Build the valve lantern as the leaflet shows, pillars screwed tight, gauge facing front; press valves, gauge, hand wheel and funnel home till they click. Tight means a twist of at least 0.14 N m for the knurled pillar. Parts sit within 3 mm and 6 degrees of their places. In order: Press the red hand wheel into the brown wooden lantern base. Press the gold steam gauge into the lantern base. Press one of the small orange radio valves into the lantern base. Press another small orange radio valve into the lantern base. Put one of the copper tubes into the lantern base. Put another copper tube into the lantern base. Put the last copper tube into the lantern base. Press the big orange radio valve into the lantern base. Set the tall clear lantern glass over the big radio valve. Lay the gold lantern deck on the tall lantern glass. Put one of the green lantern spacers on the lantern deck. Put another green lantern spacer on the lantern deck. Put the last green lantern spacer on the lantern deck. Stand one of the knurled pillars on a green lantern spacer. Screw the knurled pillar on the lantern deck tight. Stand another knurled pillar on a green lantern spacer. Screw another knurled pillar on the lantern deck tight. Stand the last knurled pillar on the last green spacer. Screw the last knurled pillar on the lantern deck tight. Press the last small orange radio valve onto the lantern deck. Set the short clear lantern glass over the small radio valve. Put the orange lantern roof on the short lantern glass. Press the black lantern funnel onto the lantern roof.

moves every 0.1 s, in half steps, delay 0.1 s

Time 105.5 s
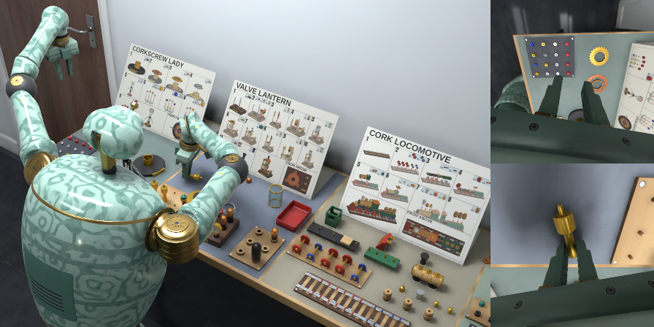C537 R450816651488599504468500405014e493759585 L341752708500600500574500567028e326729644

hold
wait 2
R500504497
R500512497501498498500
R501514498
R501512498
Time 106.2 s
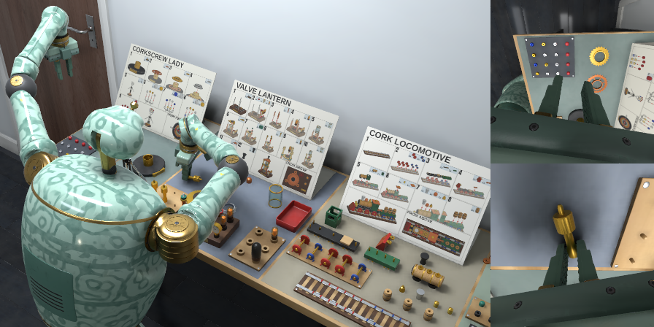C537 R450819651488599504469500405014e493760585 L341752708500600500574500567028e326729644

hold
hold
hold
R500504497499500502522
hold
R500502500500500500500
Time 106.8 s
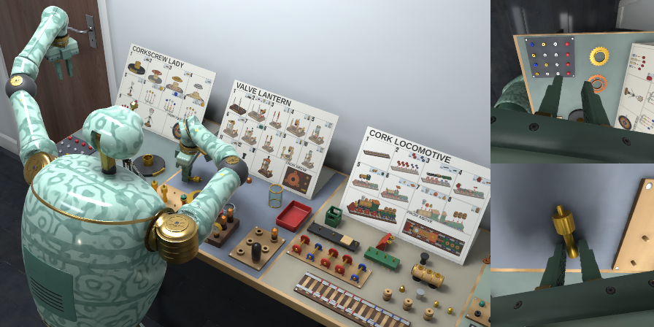C537 R450820650487599504469500405036e493761585 L341753708500600500574500567028e326729644

hold
hold
hold
R500494497
R500486497e502500501
R500472500
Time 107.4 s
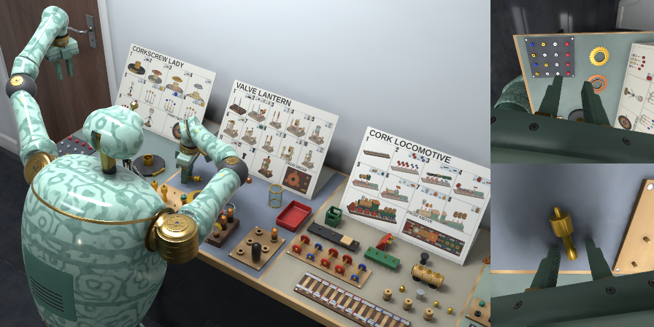C537 R450819650488599504469500405036e493761585 L341752708500600500574500567028e326729644

R500454500
R498436499
R498426499
R498424499
R501432498
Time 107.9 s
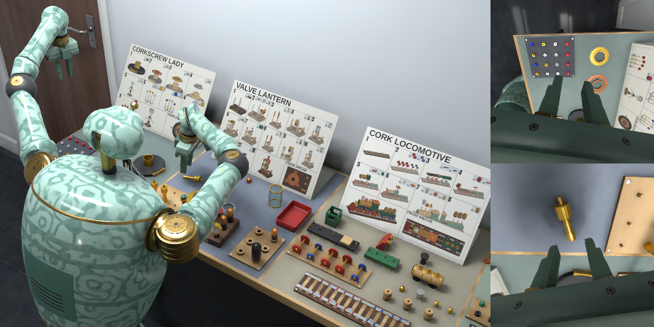C537 R450804650488599504469500405036e493751585 L341752708500600500574500567028e326729644

R501452498
R500478500
hold
hold
hold
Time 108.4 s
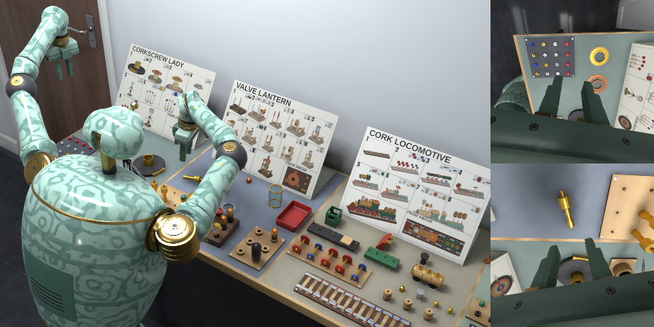C537 R450796651488599504469500405036e492747585 L341752708500600500574500567028e326729644

hold
R490512500496500486500
R482526503492500475500
R485534503495500481500
R496538499
R500526497
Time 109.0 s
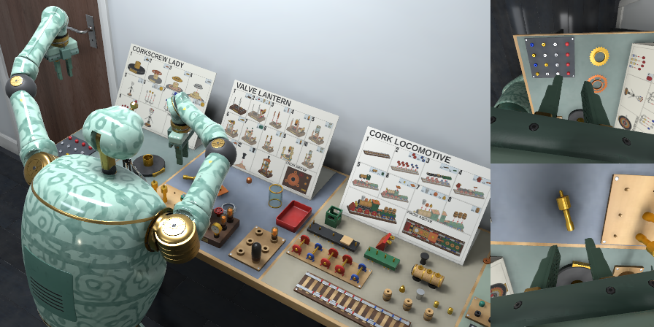C537 R448802651500600500469500405036e484748588 L341753708500600500574500567028e326729644

R500508497500500500500
hold
hold
R511498496508500522504
R521498494516500547500
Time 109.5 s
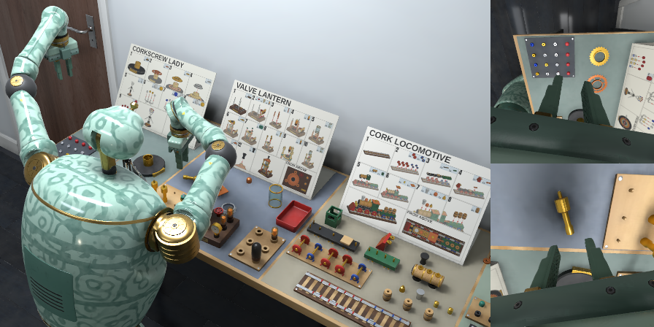C537 R447804651498600501469500405036e489750587 L341752708500600500574500567028e326729644

R529498493517500558500
R528494492517500561500e595584441
R528494492519500562500
R528498492518500559500
R522516492514500546500
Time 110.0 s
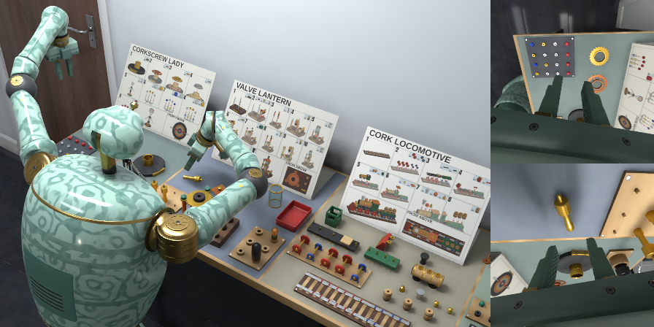C537 R455803649447583517469500405040e512771572 L341752708500600500574500567028e326729644

R514532493508500528500
R505524497504500514500
R501508498
hold
hold
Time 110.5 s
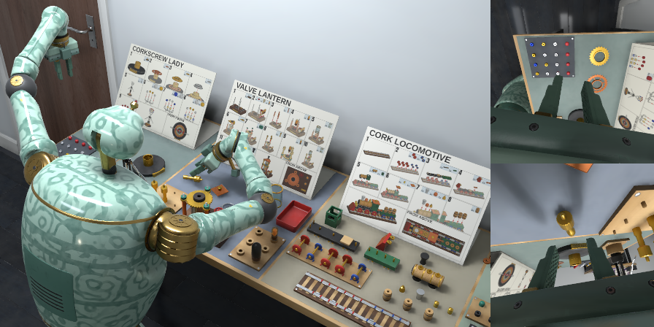C537 R458808648433571522469500405040e514779567 L341752708500600500574500567028e326729644

R500518500
R500538500
R498544499500498500500
R500538497
R501524498
